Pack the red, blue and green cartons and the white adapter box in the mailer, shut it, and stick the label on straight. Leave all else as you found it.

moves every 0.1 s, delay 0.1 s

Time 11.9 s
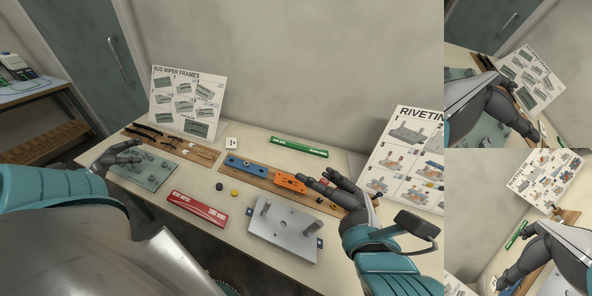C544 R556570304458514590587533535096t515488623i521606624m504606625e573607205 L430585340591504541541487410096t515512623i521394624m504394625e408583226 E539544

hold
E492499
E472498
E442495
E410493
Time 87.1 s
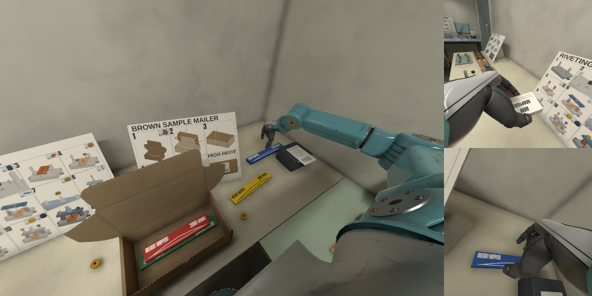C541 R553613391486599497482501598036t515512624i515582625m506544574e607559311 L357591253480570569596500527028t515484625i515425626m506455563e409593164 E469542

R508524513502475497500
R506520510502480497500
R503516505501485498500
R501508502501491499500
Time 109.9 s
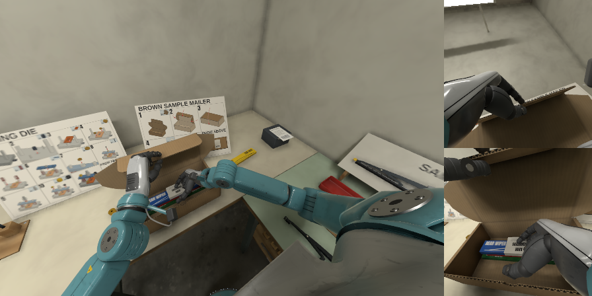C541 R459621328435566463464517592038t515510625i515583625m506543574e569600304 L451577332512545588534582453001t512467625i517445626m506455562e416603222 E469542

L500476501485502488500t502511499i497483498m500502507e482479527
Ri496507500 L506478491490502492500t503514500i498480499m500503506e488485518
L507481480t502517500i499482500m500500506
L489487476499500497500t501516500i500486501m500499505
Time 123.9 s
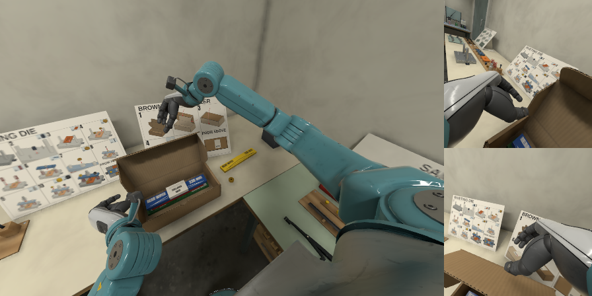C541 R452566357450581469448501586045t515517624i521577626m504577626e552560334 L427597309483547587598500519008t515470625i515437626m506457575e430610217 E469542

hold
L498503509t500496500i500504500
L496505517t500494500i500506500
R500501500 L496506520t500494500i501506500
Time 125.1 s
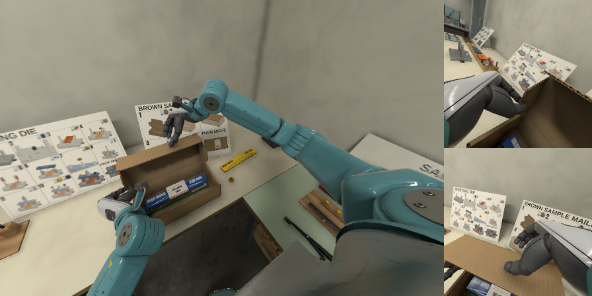C541 R456578350453581465449507586045t515517624i521577626m504577626e558567332 L425601317483547586598500520000t516460624i517448625m506457572e431609221 E469542

R502525496495500497500 L501500499t505463479i508536477m500500497
R501517498 Lm500500497
L501499500m500500497
Le496498500
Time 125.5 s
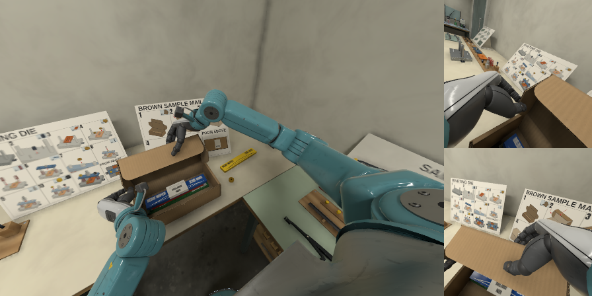C541 R457584349454580462449512585046t517516624i521577626m504577626e558569331 L425601317482547587598500520000t515460624i517448625m506457569e432609221 E469542

R500502500t498501500 Lm500500497
Rt497501500
Lm500500497
Lt504471486i506528485
Lt501490496i502510496m500500501
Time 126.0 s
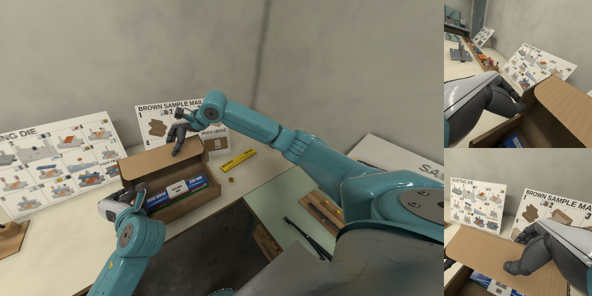C541 R457585349455580462449512585046t516516625i521577626m504577626e558569331 L426601317482547587598500520000t515460624i517448625m506457565e431609221 E469542

Rt496501500 Lt500501500i500499500
Lt500501500i500499500
Lt500502500i500499500
Rt496501499 Li500499500
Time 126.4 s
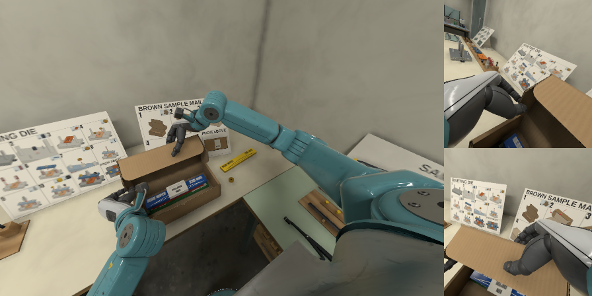C541 R457585348455580462449512585046t516516625i521577626m504577626e558569331 L426601317483547587598500519000t515463624i516445626m506457566e431609221 E469542

Lt500505500i499494499m500500501
Rt496502499 Lt500506500i499492499m500500504
Lt500504500i499494499m500500505
Lm500500505
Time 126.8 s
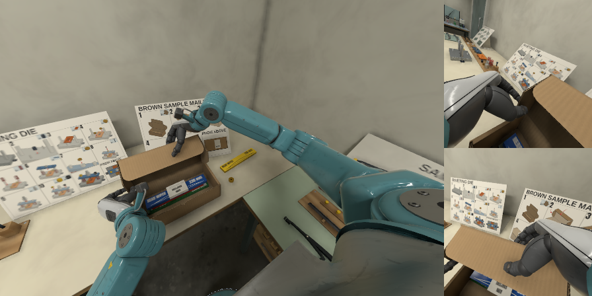C541 R456585348455580462449512585046t516516624i521577626m504577626e558570331 L426601317483547587598500519005t515468624i516439625m507457570e431609221 E469542

Rt496503500 L500500498
L502497488i500500501m500500502
R501502500t495503500 L503495478m500500502
R506506492501500500500 L498497472
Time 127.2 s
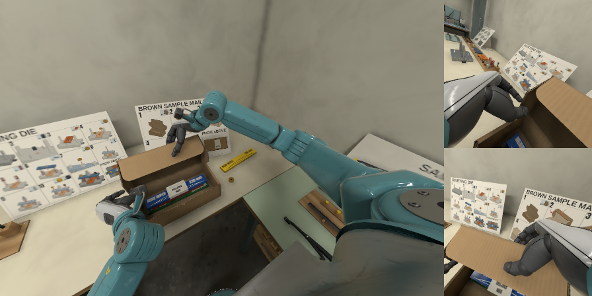C541 R457585348455580461449512585046t515516624i521577626m504577626e558570331 L426600312483547587598500519006t515468624i515438626m507457573e430610218 E469542

R511511484503500502500 L490502470499501500500e485502471
R515516478509500505500t496503499 L475511470496504499500e472497462
R517519475515500508500 L462519470493506499500e462490454
R516524473518500510500 L456522472490509499500e456482452
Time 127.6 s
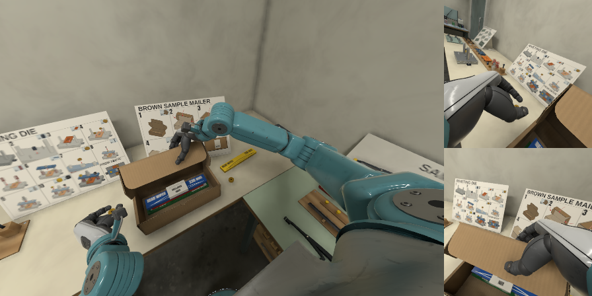C541 R462590340449581471449498586045t515518624i521577626m504578626e569575327 L417604299488552585599500514006t515468624i515438626m507457574e420609202 E469542

R516527474519500511500 L457521475488510499500e457476456
R514528478518499511500m500498500 L465517480490508499500e466476465
R511528482516499510500 L475513484493505499500e476480475
R509527486514500508500t497502500m499497499 L487507491496503500500e487488486
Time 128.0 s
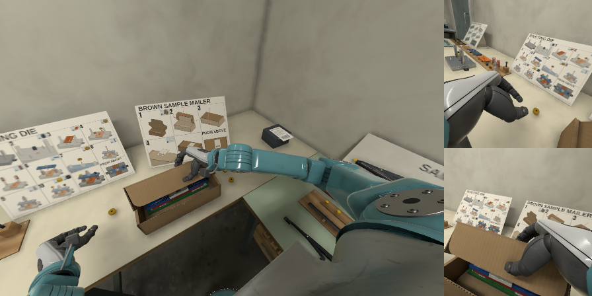C541 R467599331436576492451468581047t514516624i521577626m505579626e582585315 L403612290498563578600500502006t515468624i515438626m507457574e405599187 E469542

R507525489513500507500m499496499
R505523493511500506500t498504500e511517472
R504521495509500505500m499495500e508515475
R502515498t501506500i500496499m500498500e504510484
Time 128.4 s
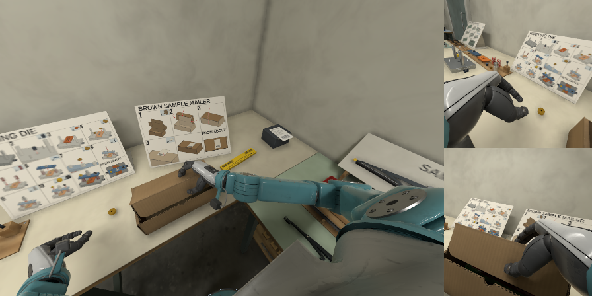C541 R469607327429570504455450574050t513513625i521577626m504580625e587592303 L402612289499564577600500501006t515468624i515438626m507457574e404598185 E469542

Rt502511499i500493499e501505494
R500504502500501500500t502510499
Rt501509499i500496499
R499503502t501508499m499496499
